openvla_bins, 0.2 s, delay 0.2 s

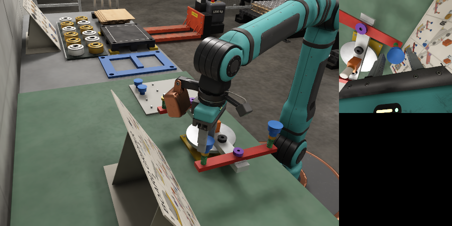R 95 72 758, -4 84 54, -46 46 -76, 55. Base. Camera 632, 4 -84 -54

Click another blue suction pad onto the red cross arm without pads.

128 117 122 128 128 128 127 128 128 128
